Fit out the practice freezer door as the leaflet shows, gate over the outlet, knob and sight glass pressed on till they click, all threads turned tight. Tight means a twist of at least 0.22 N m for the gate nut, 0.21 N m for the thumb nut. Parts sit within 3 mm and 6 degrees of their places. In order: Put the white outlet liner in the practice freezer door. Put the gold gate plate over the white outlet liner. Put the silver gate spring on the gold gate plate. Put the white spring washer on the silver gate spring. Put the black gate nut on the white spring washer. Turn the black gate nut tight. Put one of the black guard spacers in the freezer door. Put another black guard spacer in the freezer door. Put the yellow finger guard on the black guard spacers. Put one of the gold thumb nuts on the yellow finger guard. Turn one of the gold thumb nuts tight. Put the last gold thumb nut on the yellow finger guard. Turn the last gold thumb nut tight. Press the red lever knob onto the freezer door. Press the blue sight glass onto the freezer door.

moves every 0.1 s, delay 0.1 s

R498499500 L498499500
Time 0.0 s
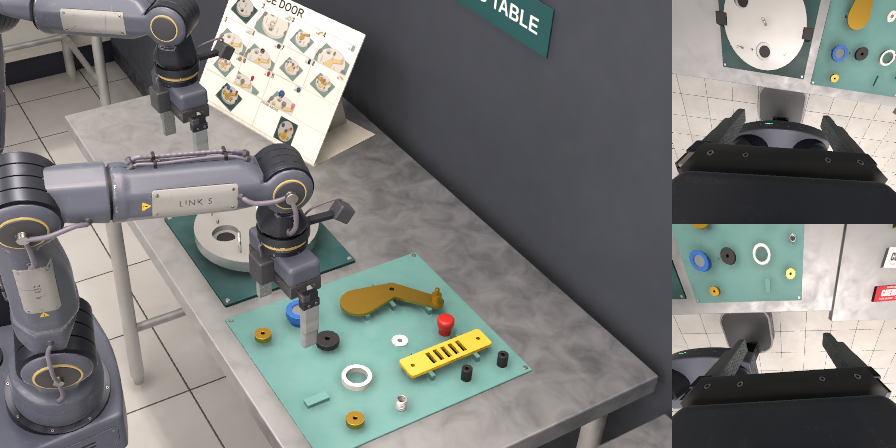C537 R483733498500600500552500414110e408667477 L440722589500600500552500414110e364666607

B502496506
B507486521
B513473539
B518465551
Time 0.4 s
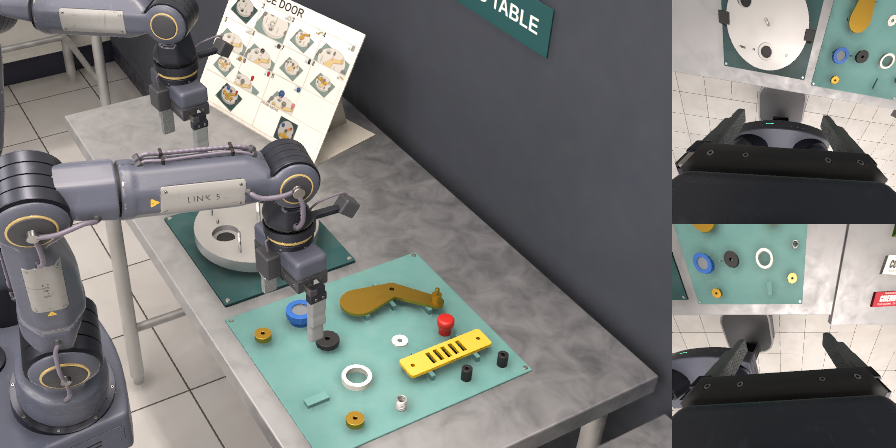C537 R489733502500600500557500418110e416667476 L441722591500600500557500418110e365666604

B519463555
L500500500 B517467549
B512476535
hold
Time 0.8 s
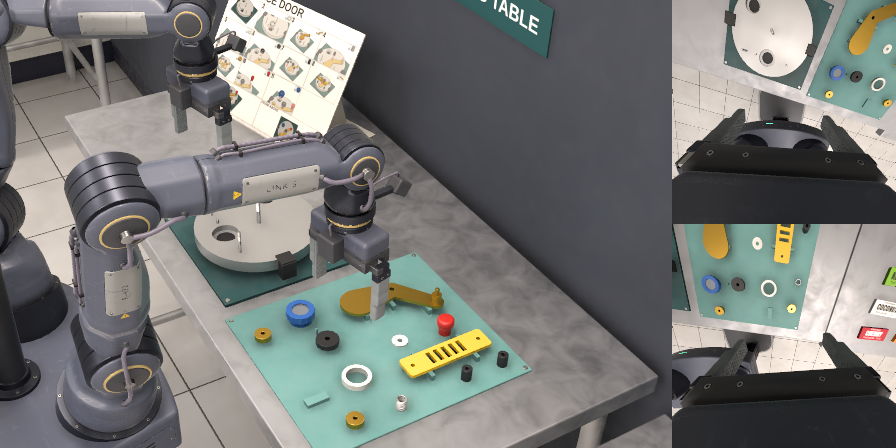C537 R506734511499600500567500426110e434667476 L448722593500600500567500425110e368666598

hold
hold
R499499500
hold
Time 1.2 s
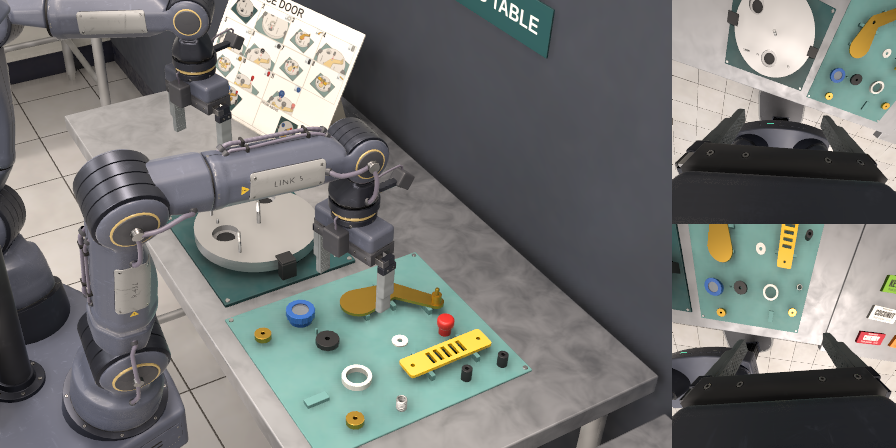C537 R506733513500600500568500426110e437667477 L447722594500600500568500426110e369666597

hold
hold
hold
R499500500
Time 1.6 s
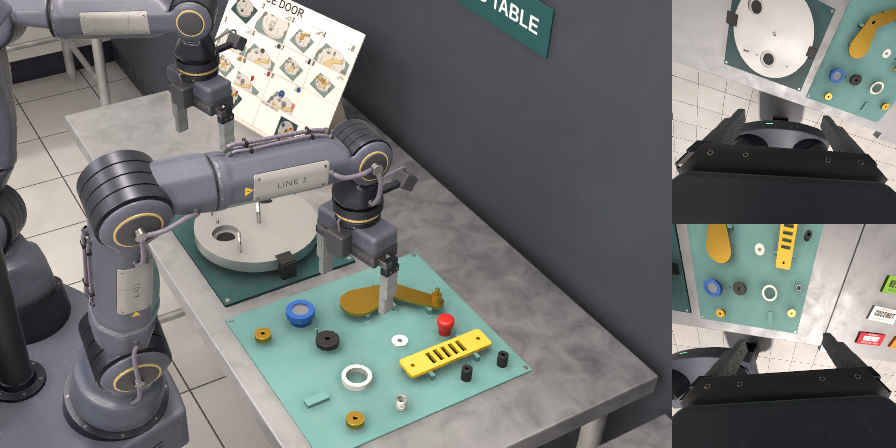C537 R507733512500600500568500426110e438667477 L447722594500600500568500426110e369666597

R501506503500501500500
R506520508500503500500
R511538515500506500500
R512555520500508500500
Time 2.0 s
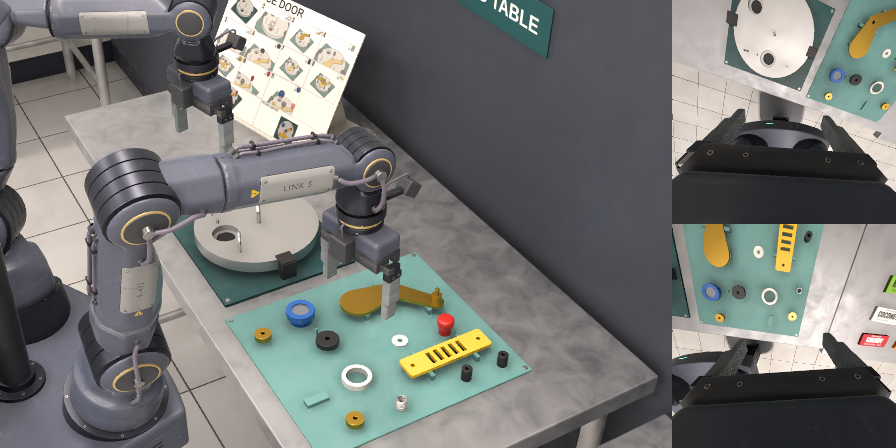C537 R509739515500600500565500424110e440667478 L447722593500600500568500426110e369666597

R510566523500509500500
R504573524501510500500e536507526
R499572522501510499500e533508529
R493563517500509499500e528508528
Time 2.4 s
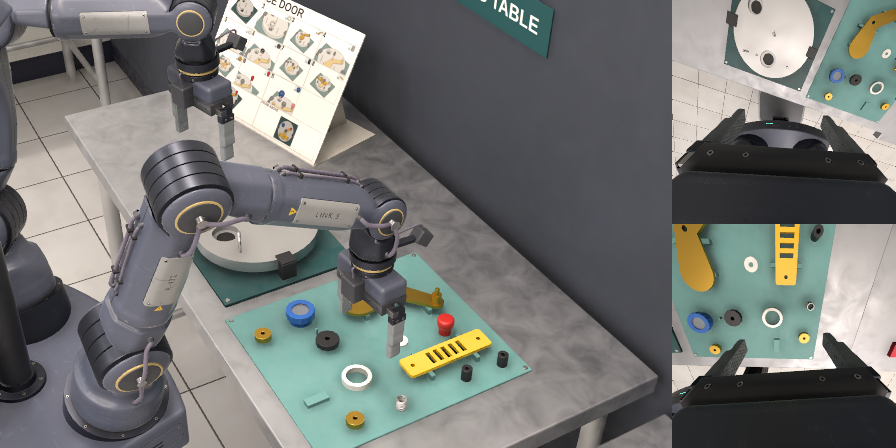C537 R513767524499600500555501416110e454670486 L448722594500600500568500426110e369666596

R491549511500507499500e523508523
R492531507500505499500
R495514503
hold
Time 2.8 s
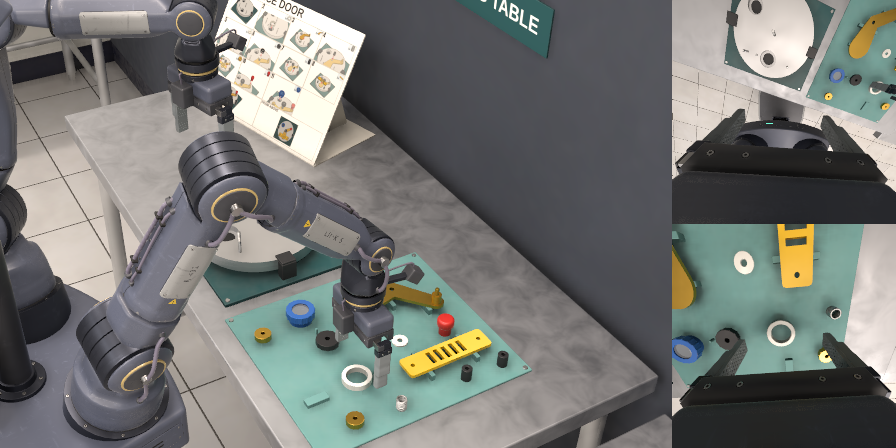C537 R511786529500600500547500412110e465673496 L447722594500600500568500426110e369666596

hold
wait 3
R498498500
hold
hold
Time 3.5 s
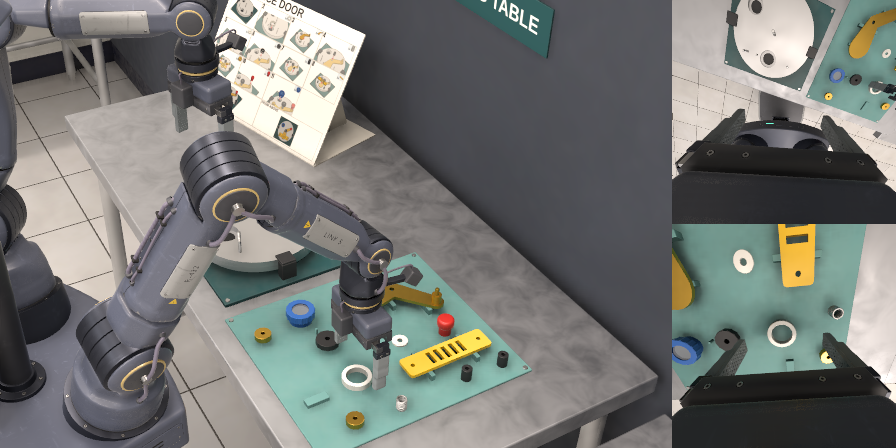C537 R510786528500600500547500412110e465673495 L447722594500600500568500426110e369666596

hold
R499499500500500500460 L491500502
R499499500500500500460 L481500506
R499499500500500500460 L465499511
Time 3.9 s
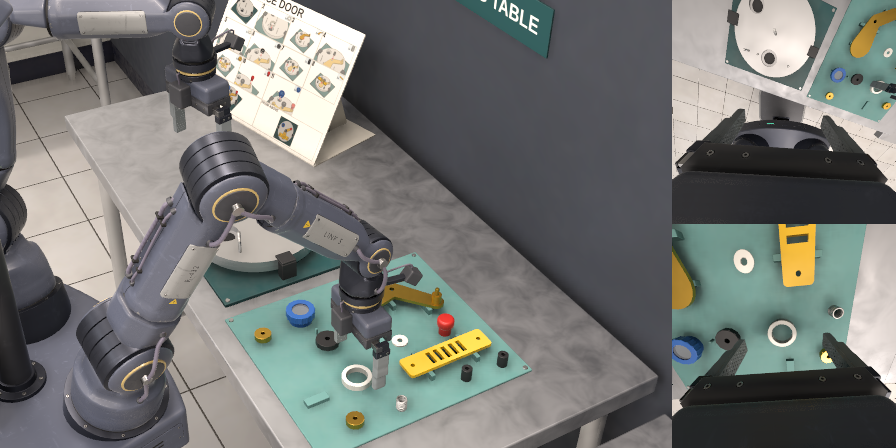C537 R510786529500600500547500412110e464673495 L445722594500600500568500426110e368666597

L453499515
R498499500500500499460 L443499518
R498499500500500499469 L439499520
L438499520
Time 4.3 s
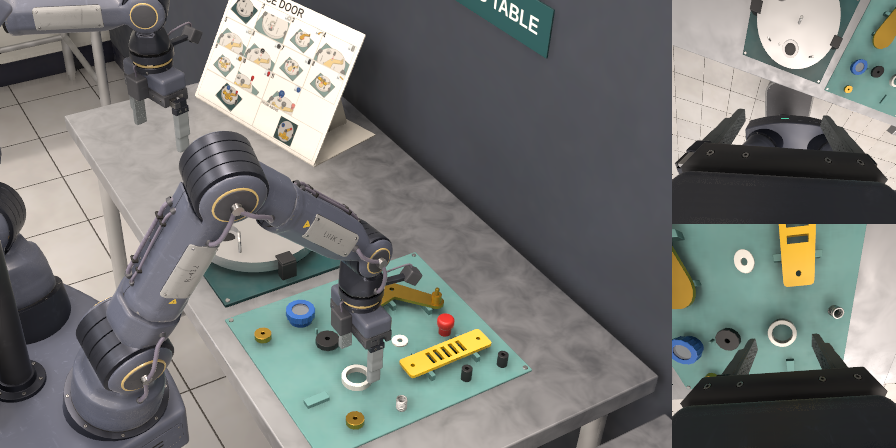C537 R510786529500600500547500412064e464673495 L423722602500600500568500426110e345666597

R500500499 L438500520
R499504500 L439500519
R498509501 L438499519
R497515501 L438499520
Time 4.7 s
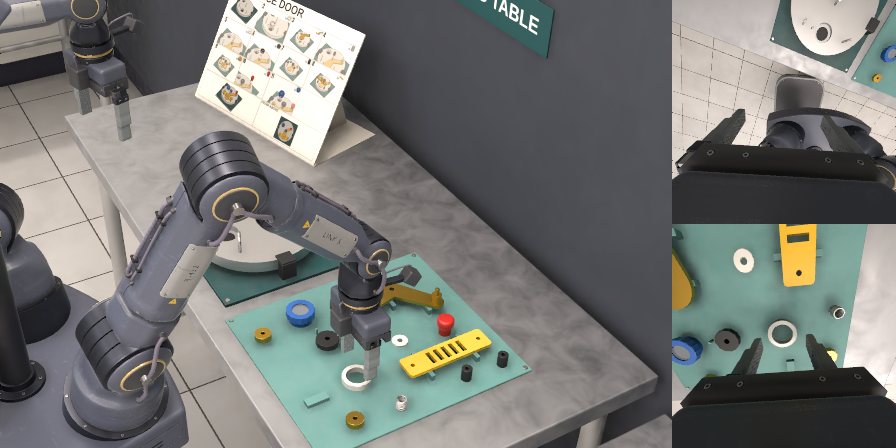C537 R510787529500600500547500412062e465673496 L398722611500600500568500426110e322672593

R497518500 L438499520
R498516500 L442499519e462522485
R499511500 L447499517
R499505500 L459499512
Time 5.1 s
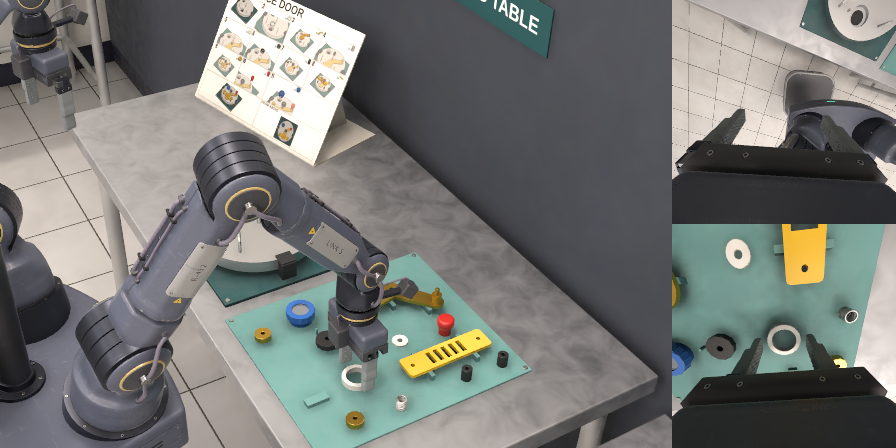C537 R509794529500600500547500412062e469675499 L374722620501600500568499426110e305681587

R499501500501500500480 L474499507
L488499504
R500499499500500500500
hold
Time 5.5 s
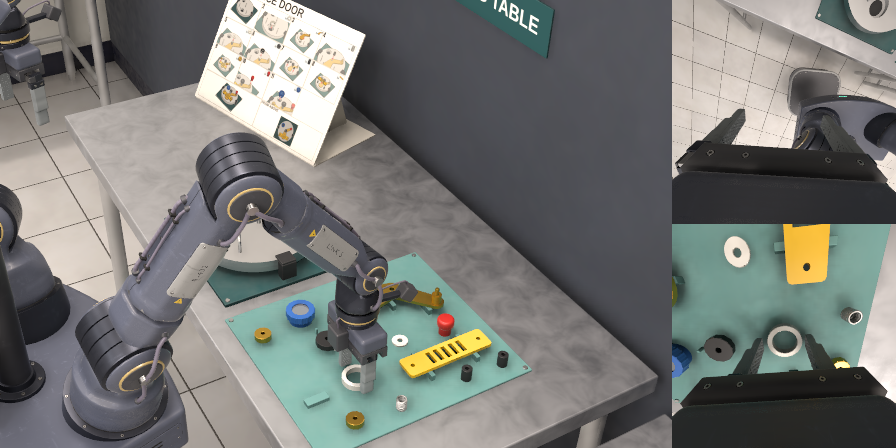C537 R509794529500600500547500412049e469675499 L367722623500600500568500426110e302684585

hold
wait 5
R500500500 L499499499
hold
hold
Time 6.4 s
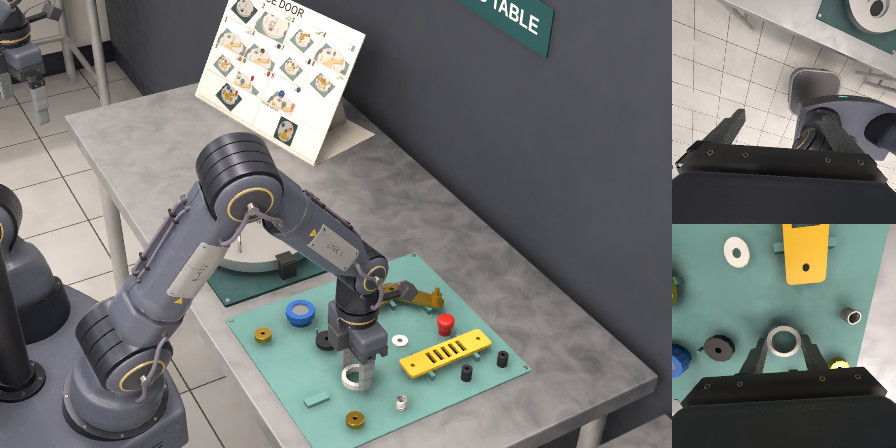C537 R509794529500600500547500412048e469676499 L367722623500600500568500426110e302683585

L499500499
hold
R499499499
R499492499
R498483501500498500500
R495470507500495500500
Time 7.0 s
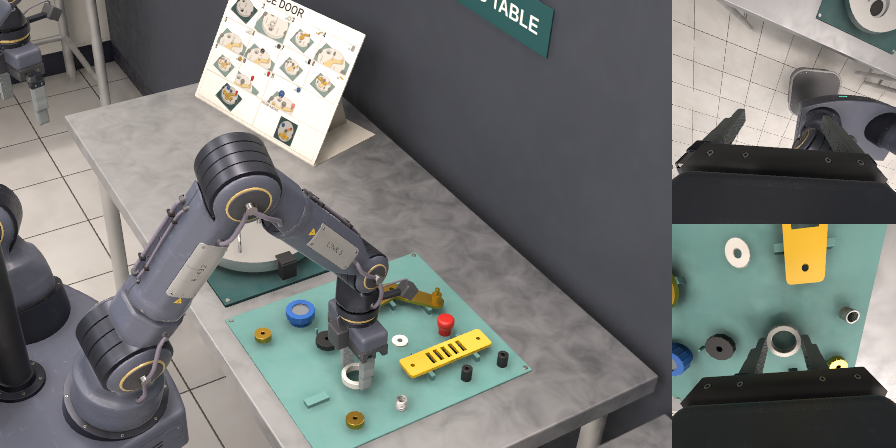C537 R509791529500600500548500412048e467674498 L367722622500600500568500426110e302684585

R489462515500493500500
R480462527500492500500
R472470538500491500500
R467479546500491500500
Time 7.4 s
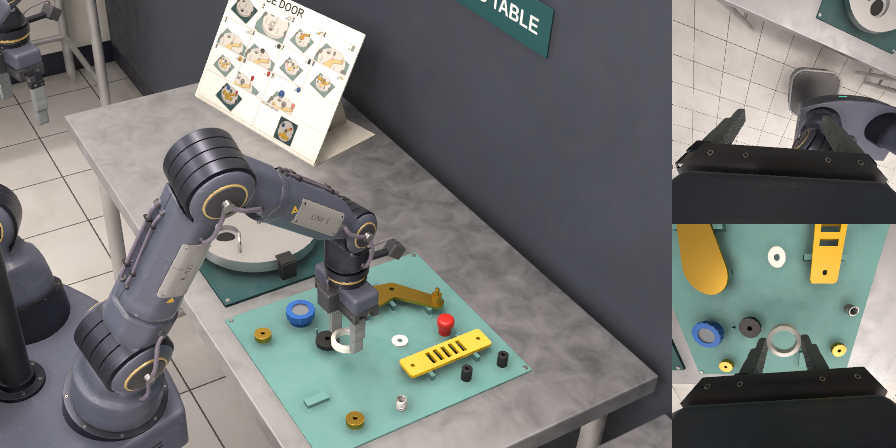C537 R502777540501600500557500418048e459670495 L367722622500600500568500426110e302684585

R465486549500491500500
R463489551500490501500
R464489550500490501500
R464489551501490500500
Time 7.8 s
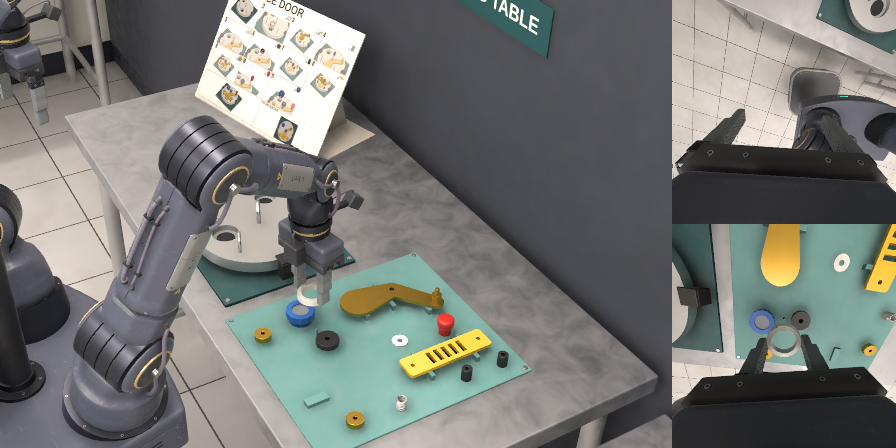C537 R488771562500600499568500427048e460670503 L367722622500600500568500426110e302684585

R464490551501490500500
R463489552501490500500
R463489551500490500500
R464491549500491500500
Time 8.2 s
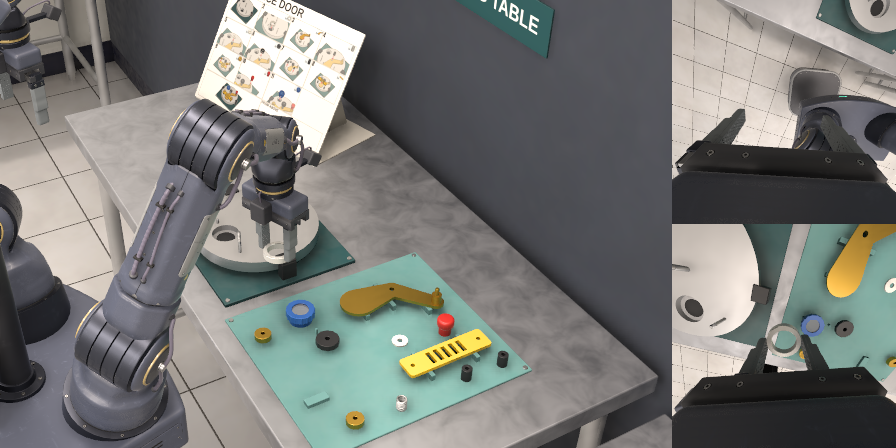C537 R475768581501600500577499436048e460671512 L367722623500600500568500426110e302684585

R464493551500490501500
R465498549501490500500
R466505547501491500500
R471514540501492500500
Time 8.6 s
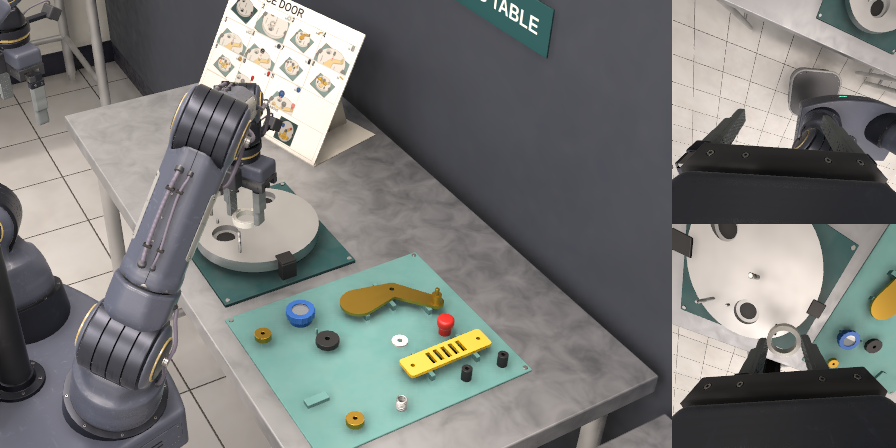C537 R461766603500600500585499448048e458675529 L367722623500600500568500426110e302684585

R477523532501494500500
R484532522501496500500
R491535512
R497526504
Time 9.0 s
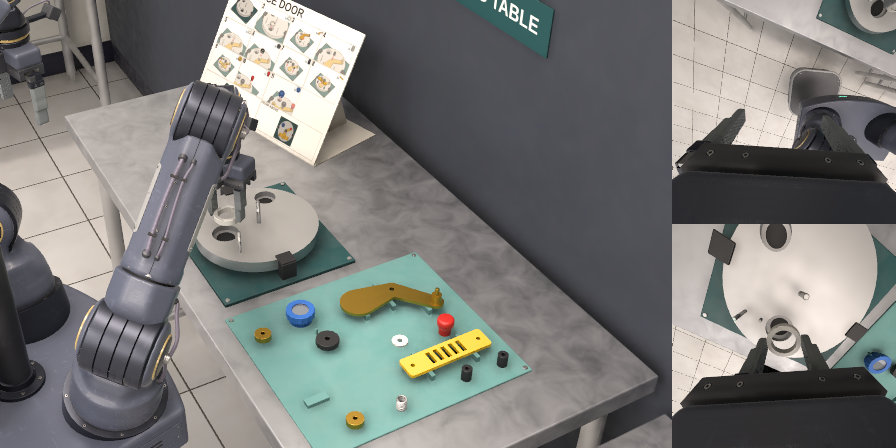C537 R452777616500600500589500454048e456682545 L367722623500600500568500426110e302684585

R499515500
R500507498
hold
hold
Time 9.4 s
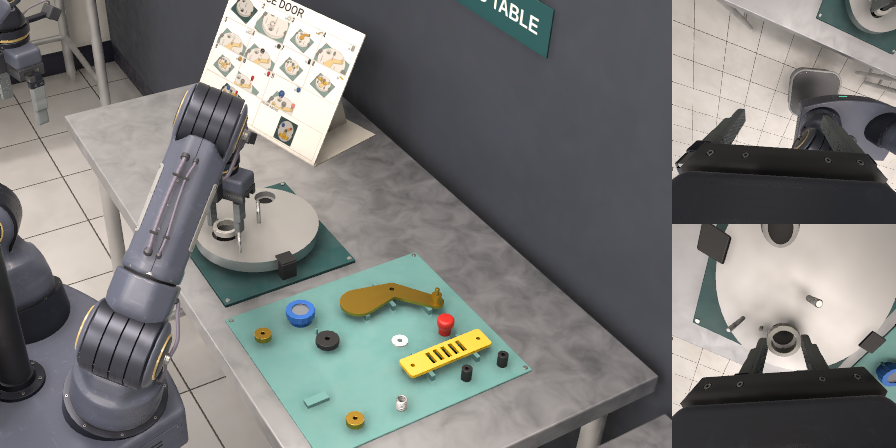C537 R451783617500600500589500454048e456685549 L367722623500600500568500426110e302684585

hold
R500499499
L500499498
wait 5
R499500498
R497502497
R497503498
R499503498
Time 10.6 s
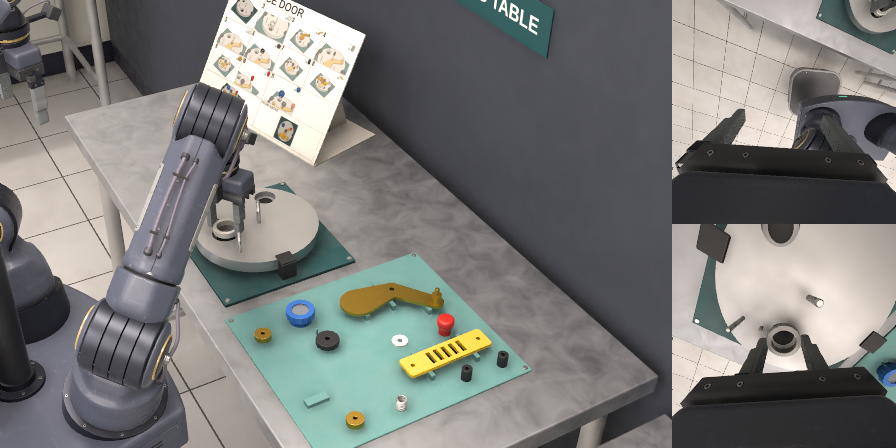C537 R451784616500600500589500454048e456685549 L367722623500600500568500426110e302684585

R500503499
R500503499
hold
hold
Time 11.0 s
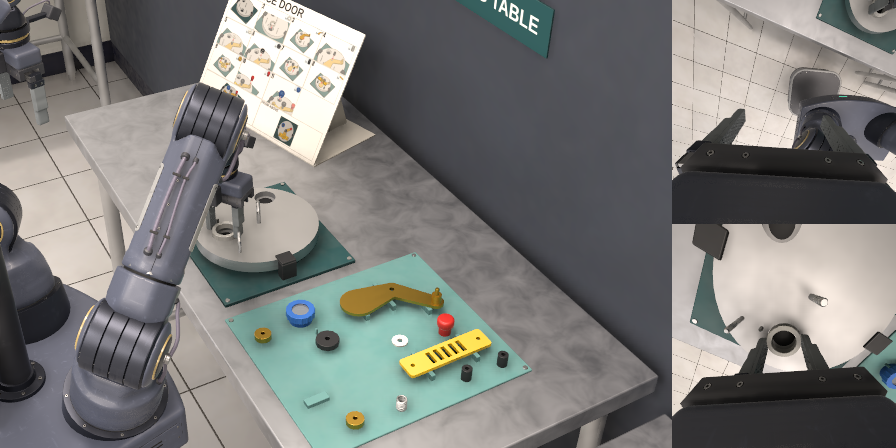C537 R451785616500600500589500454048e456685550 L367722623500600500568500426110e302684585

hold
hold
R500499498
hold
R500499498
R500499498
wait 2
R500501499
R500503499
R500503499
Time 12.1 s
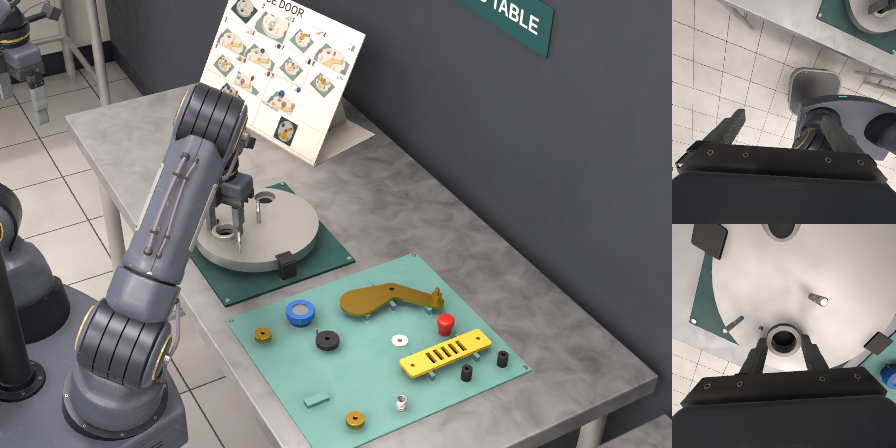C537 R451786616500600500589500454048e456686550 L367722623500600500568500426110e302684585

R500501498
hold
hold
R500499498500500500514
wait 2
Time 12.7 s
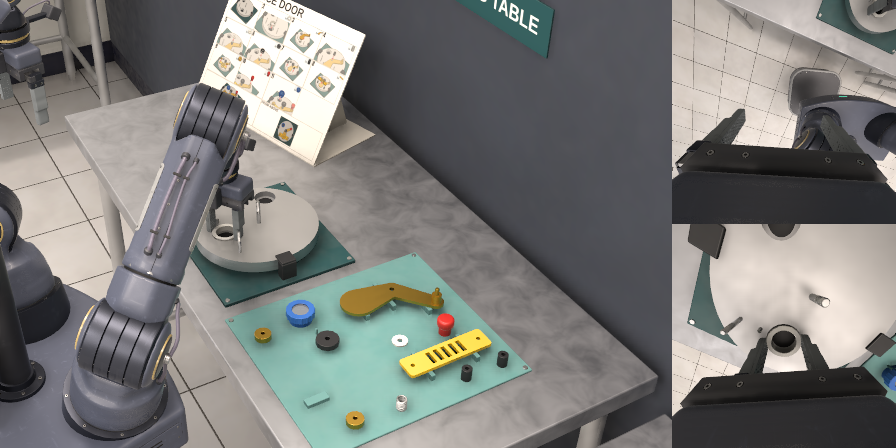C537 R451787616500600500589500454048e456686550 L367722623500600500568500426110e302684585

hold
hold
hold
R500498499500500500484
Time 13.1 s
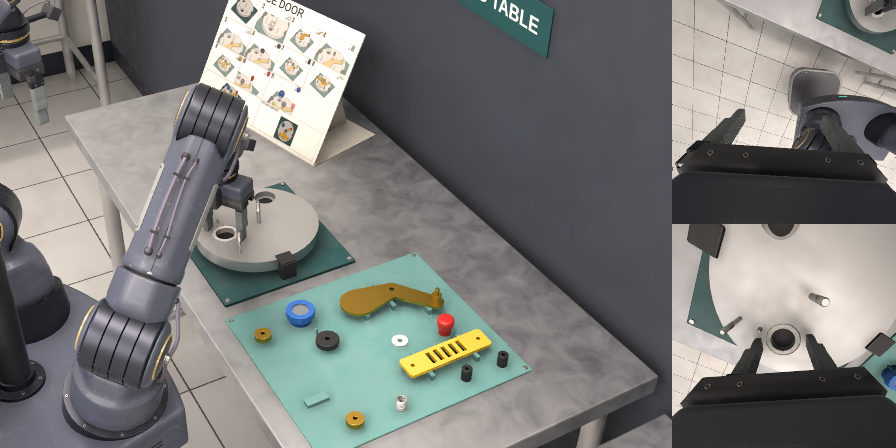C537 R451786616500600500589500454062e456686550 L367722623500600500568500426110e302684585

R500491499500501500500
R502483498500503500500
R513478493500511500500
R528479486500519500500
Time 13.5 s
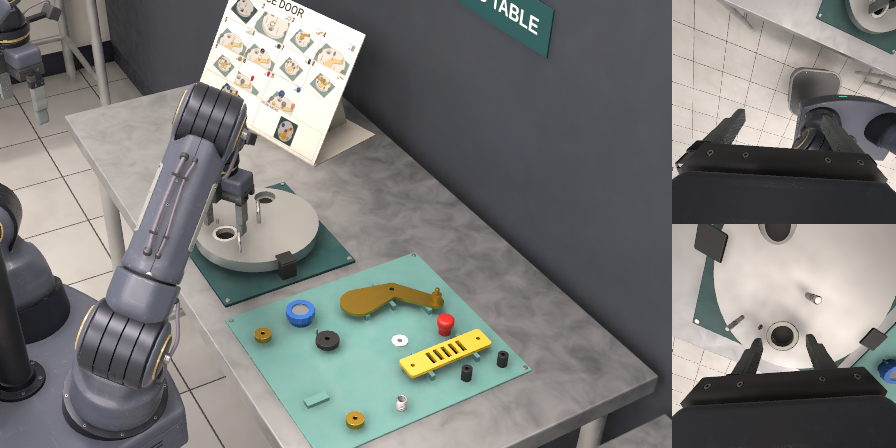C537 R452782616500600500587500451058e456684549 L367722623500600500568500426110e302684585

R545487479500527500500
R556496474500531500500
R562500472500534500500
R563500471500535500500
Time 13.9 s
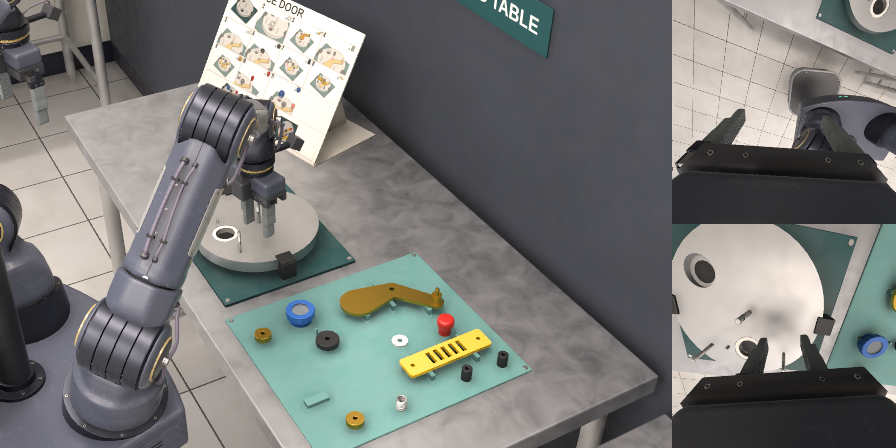C537 R474778605500600500556500417046e461680538 L367722623500600500568500426110e302684585

R562500471500534500500
R562501471500533500500
R561501472500533500500
R560500472500533500500
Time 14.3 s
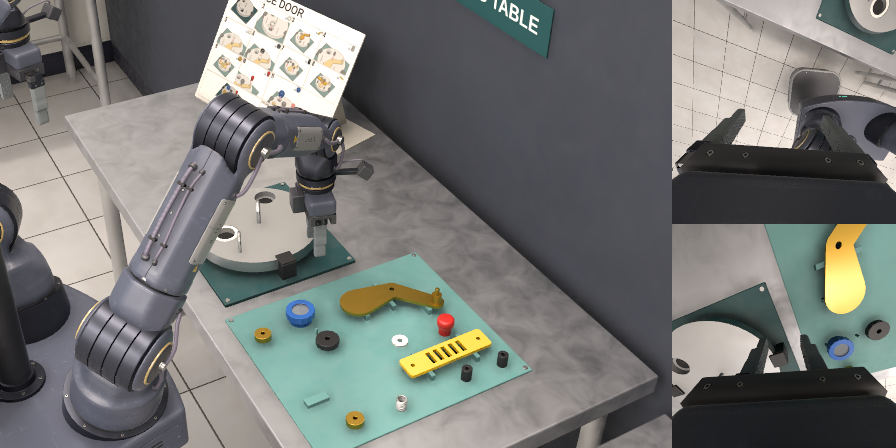C537 R497778594500600500516500401046e466681534 L367722623500600500568500426110e302684585

R561500472500534499500
R560501473500532499500
R556505474500525500500
R550509477500517500500
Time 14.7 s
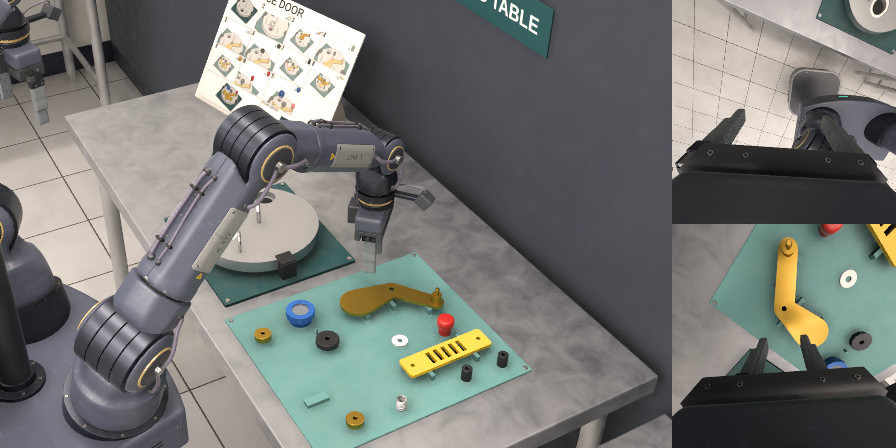C537 R525779581499600500466500406046e475687532 L367722622500600500568500426110e302684585

R531511485
R514512493500502499500
R503507498
R500502499
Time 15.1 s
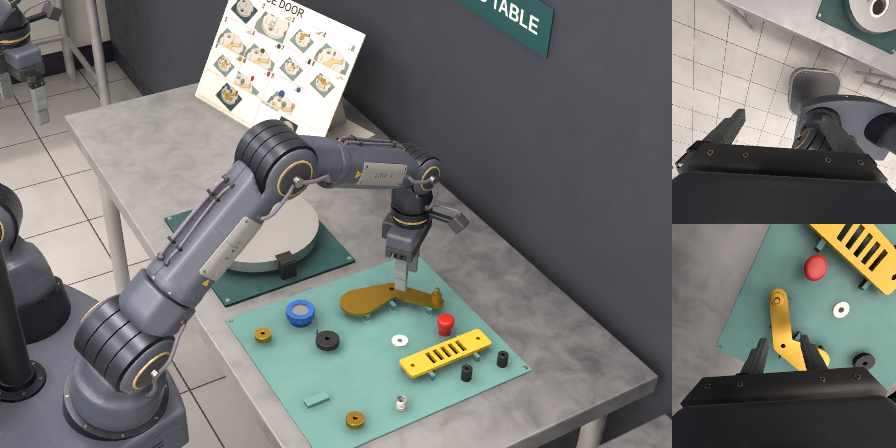C537 R534784577500600500459500409046e479691532 L367722622500600500568500426110e301684585

hold
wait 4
R499499500
hold
hold
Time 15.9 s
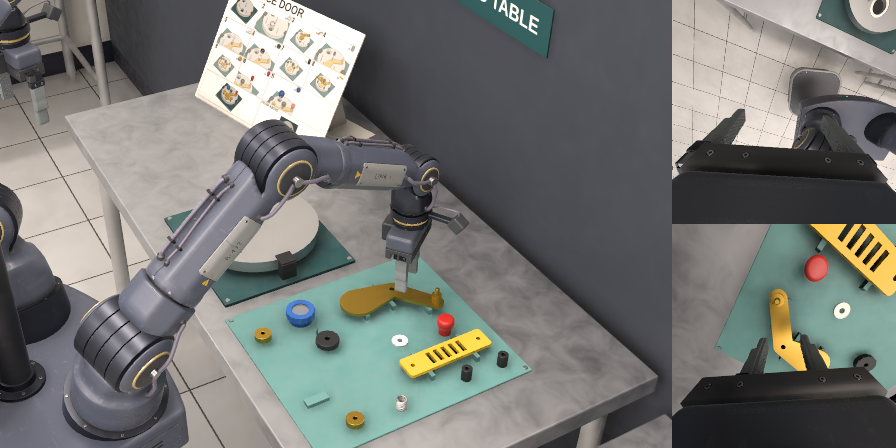C537 R533784577500600500459500409046e479691532 L367722622500600500568500426110e302684585

hold
R500505500
R500510501
R500517501
R499519501e508509502
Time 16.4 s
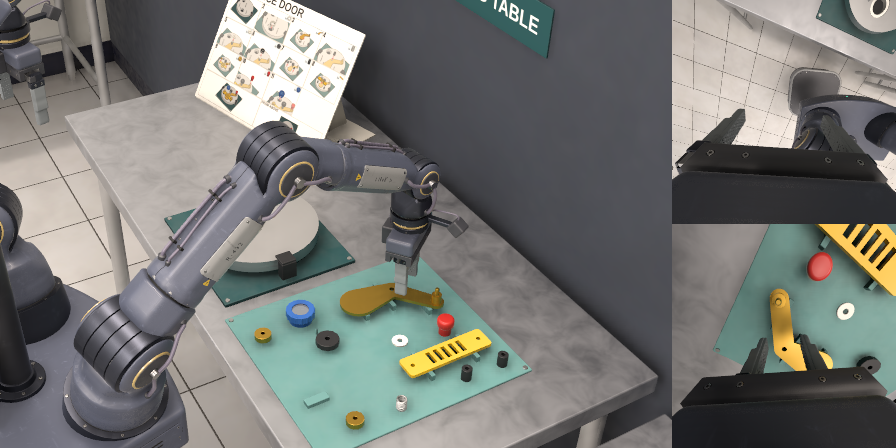C537 R534787578500600500459500409046e480692533 L367722622500600500568500426110e302684585

R499517500e507508501
R500511500
R500505499
R500501499501500500477
